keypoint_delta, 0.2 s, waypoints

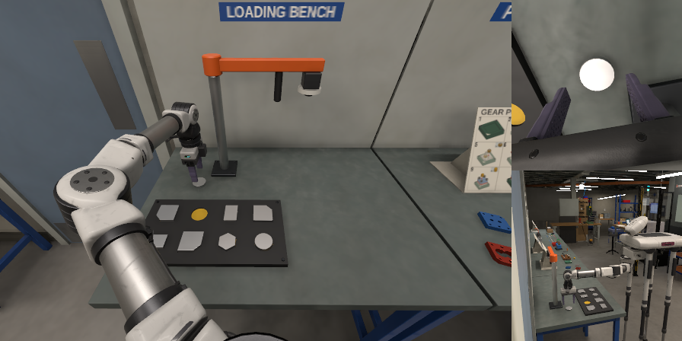R -215 480 587, -1 100 -1, 0 1 100, 68. Base. Head 0 39. Camera 1400, 0 63 78, 100 0 0

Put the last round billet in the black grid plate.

R500524500500500500500500500 B500500500 E501499
